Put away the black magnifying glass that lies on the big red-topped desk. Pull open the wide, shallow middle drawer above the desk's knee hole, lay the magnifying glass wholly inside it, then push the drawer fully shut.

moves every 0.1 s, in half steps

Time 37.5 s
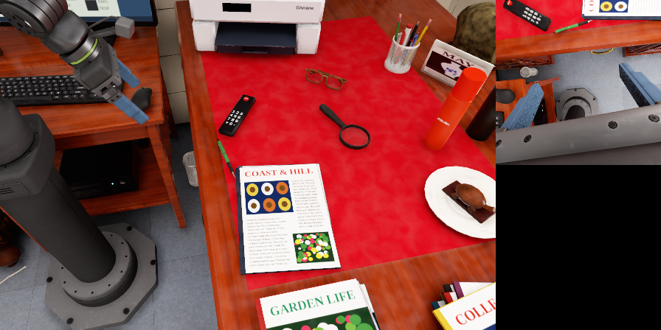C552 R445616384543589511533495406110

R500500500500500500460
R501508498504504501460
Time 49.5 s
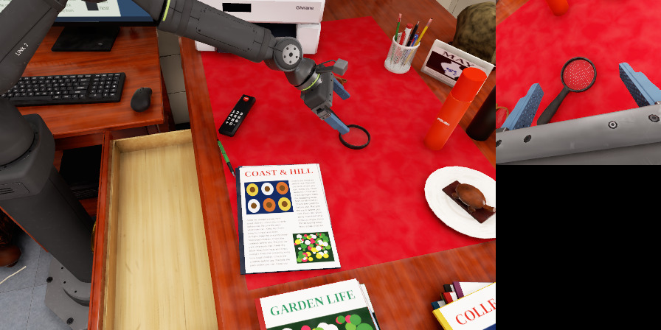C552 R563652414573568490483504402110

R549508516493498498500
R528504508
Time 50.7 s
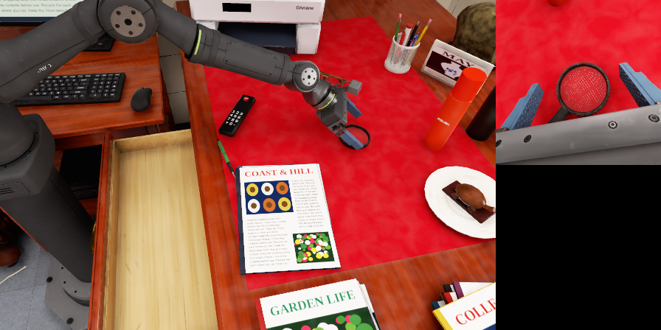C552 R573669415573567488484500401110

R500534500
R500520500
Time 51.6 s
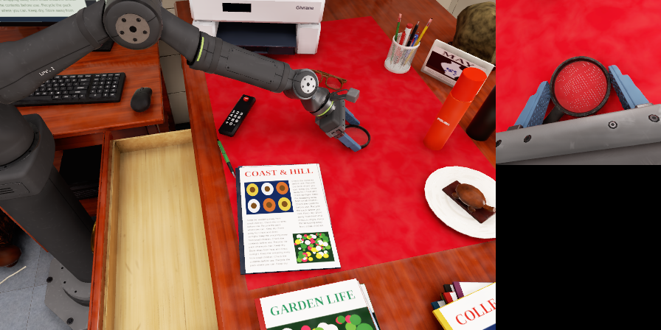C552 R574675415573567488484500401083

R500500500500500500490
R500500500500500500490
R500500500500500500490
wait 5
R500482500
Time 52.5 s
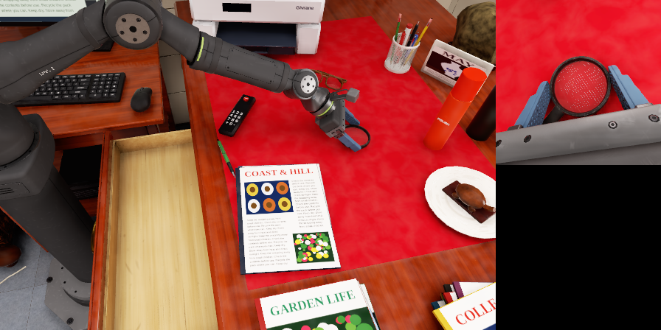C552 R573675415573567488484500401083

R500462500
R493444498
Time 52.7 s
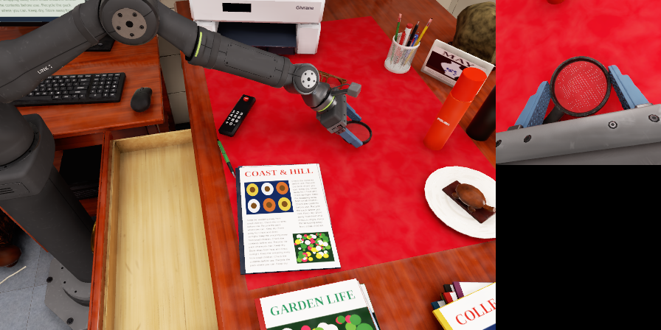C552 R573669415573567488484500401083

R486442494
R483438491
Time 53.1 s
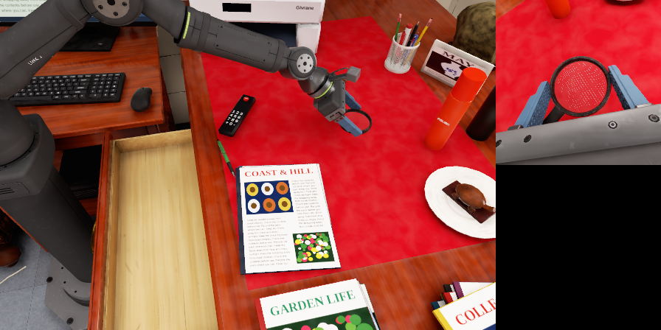C552 R570658414573567488484500401083

R496490499
hold
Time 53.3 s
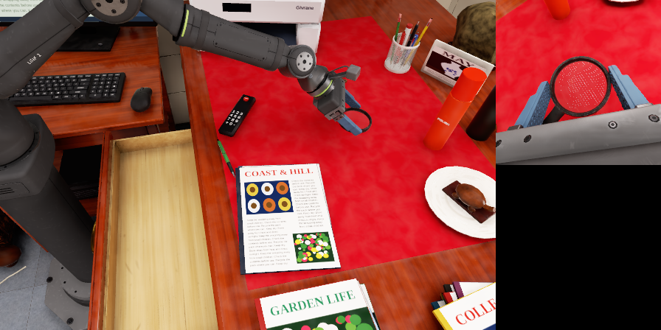C552 R569657413573567488484500401083

hold
R481494491500496500500
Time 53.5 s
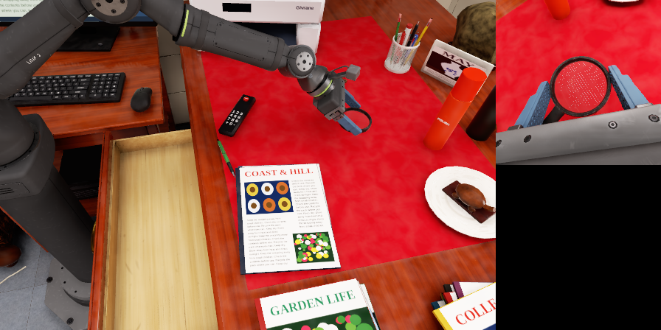C552 R569657413573567488484500401083

R459490481498492501500
R434484470498488499500
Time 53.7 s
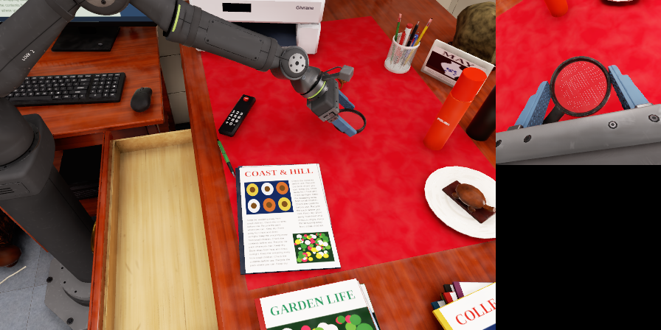C552 R564656411574567490488499401083

R418486464496484499500
R405486456498480499500
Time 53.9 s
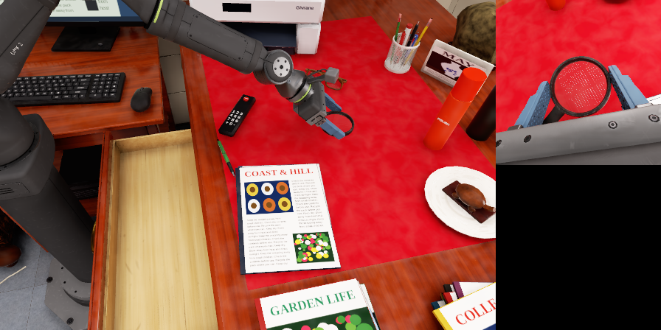C552 R554654406575566494495497400083

R401492457498480499500
R403494456498480499500
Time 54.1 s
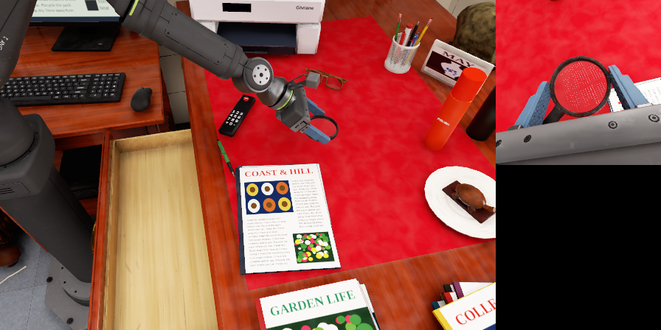C552 R543653402576565499502496400083

R402498459499478498500
R399502458500478500500
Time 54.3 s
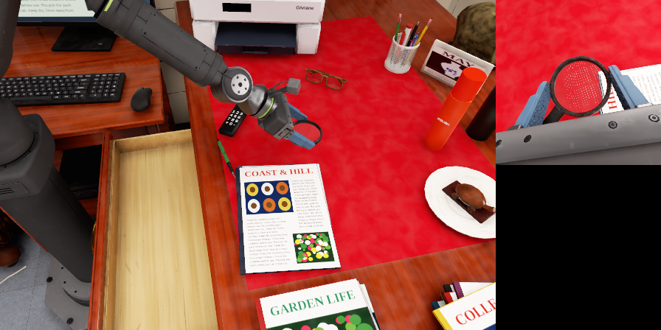C552 R533653397576564506511496401083

R400504459500478500500
R399504458500476500500
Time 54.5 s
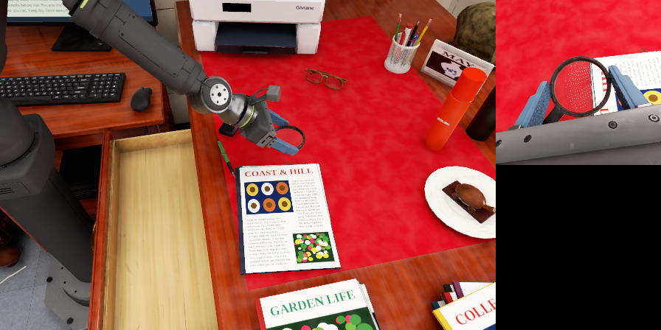C552 R522653393576564512519496402083

R401504457501476502500
R399504456501476502500
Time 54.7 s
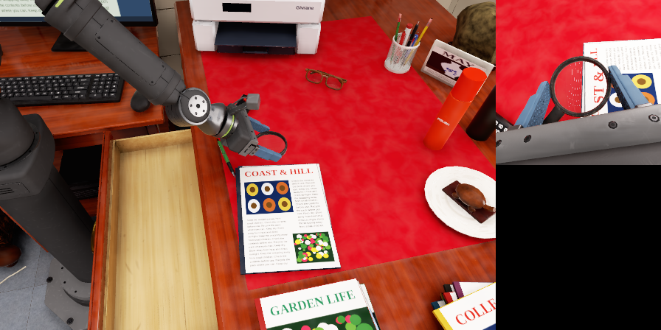C552 R514653389574565517526496403083

R402502459500478500500
R399502458500478500500
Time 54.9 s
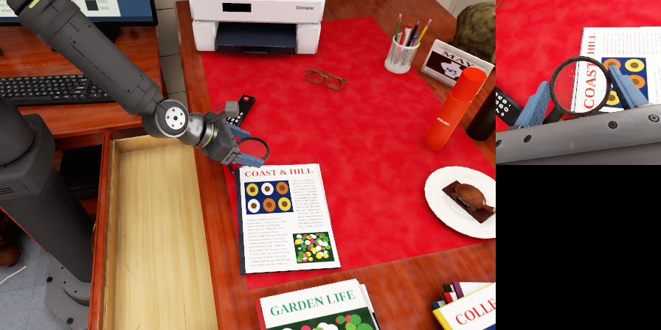C552 R500653384572565525535496407083

R401502457498478501500
R401502455498478501500
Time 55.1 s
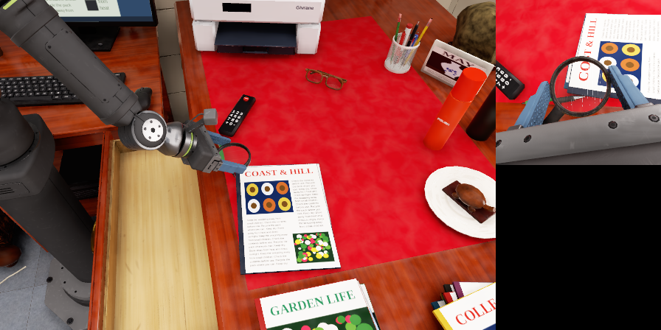C552 R489653380570565530543495410083

R401502455498478501500
R402506453498478501500
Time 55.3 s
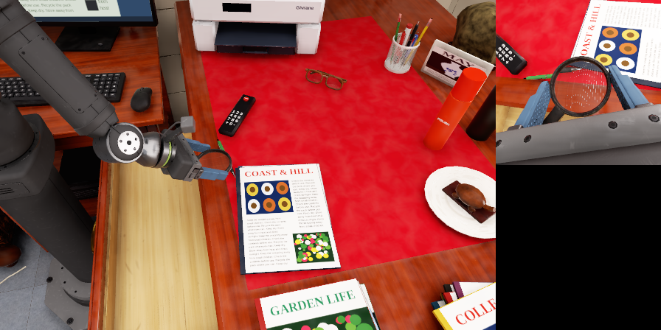C552 R478654375567565535550495414083

R402510453498480501500
R405526456499482502500
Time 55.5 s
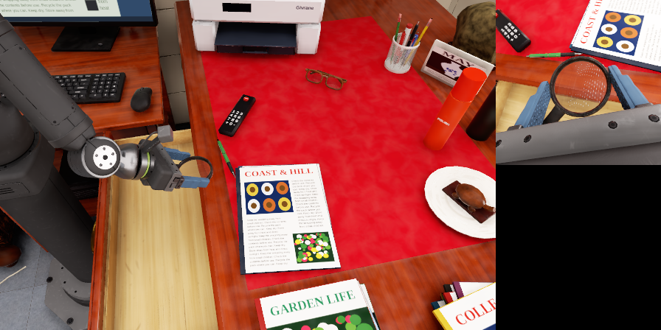C552 R468655370565565539556494417083

R412546460499484504500
R434572470502484506500
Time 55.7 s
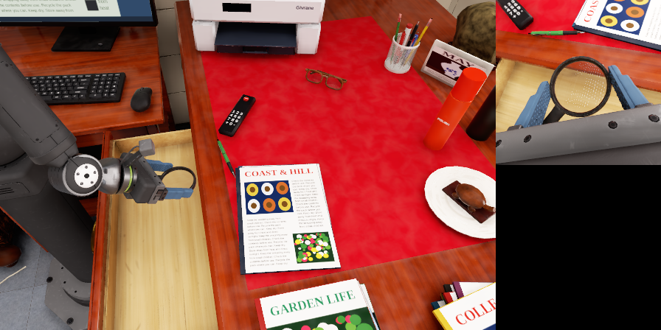C552 R461659367562566542560495420083

R457592482504482507500
R479600492504480505500
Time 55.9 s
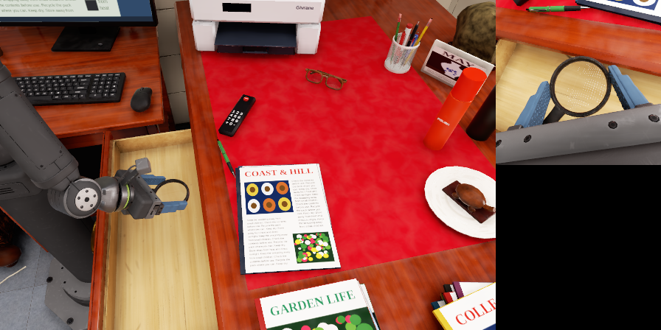C552 R455671365556567549567499425083

R491600499503482503500
R498600501501490502500
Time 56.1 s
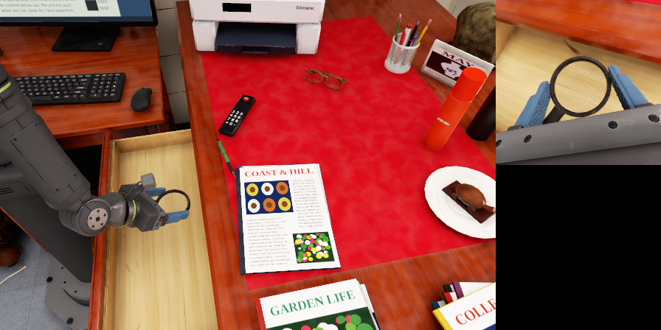C552 R454679365553566552570499429083

R500598500501496502500
R500584500
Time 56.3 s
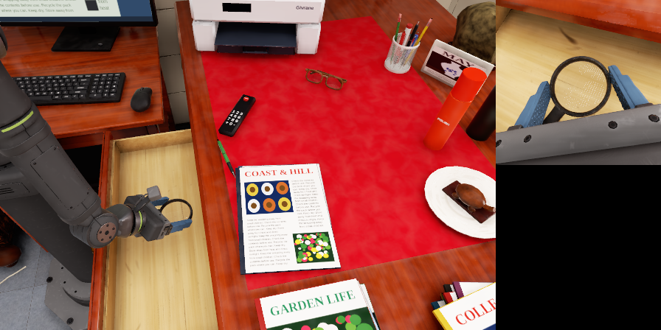C552 R454693365552567554572500430083

R500572500
R500552500
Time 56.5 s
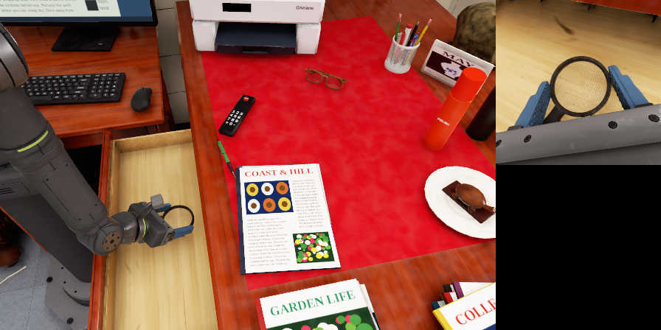C552 R454700365552567554572500430083

R499534498
R498524499
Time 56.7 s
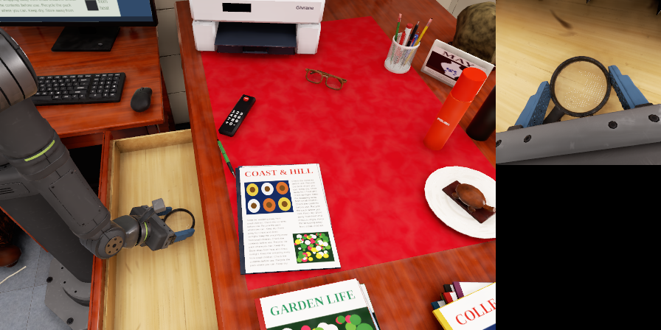C552 R454703365552567554572500430083

R500522500500502500517
hold
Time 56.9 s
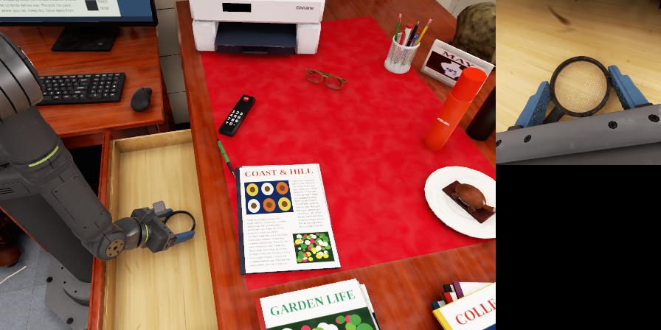C552 R454705365552567553571500430083

R500504500
hold
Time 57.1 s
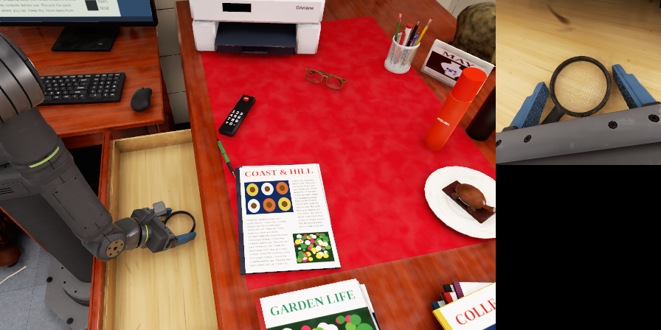C552 R454705365552567553571500430100

hold
hold
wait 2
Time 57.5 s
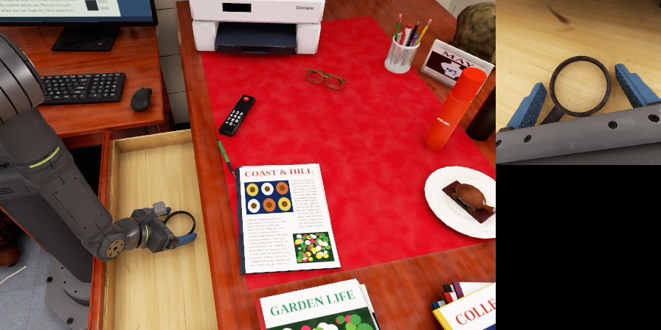C552 R454705365552567553571500430100

R500476500499500498500
R500452500499502496460
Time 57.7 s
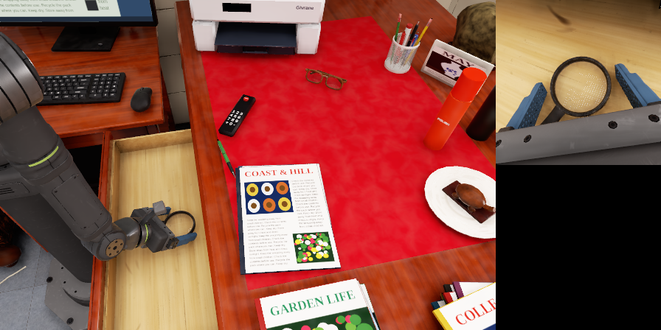C552 R454703365553566553571500430100

R497426497496502495460
R493408496496502493460
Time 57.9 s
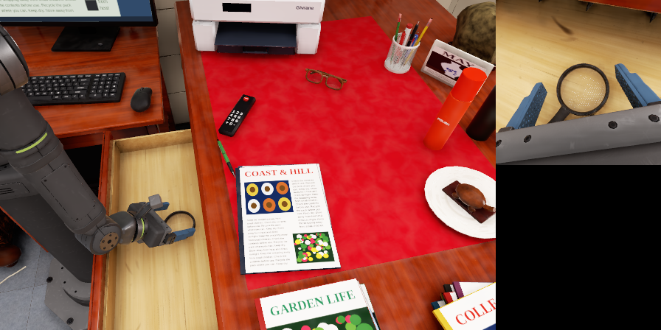C552 R454699365554566552571498429100

R480398489497506490500
R466408479498510492460
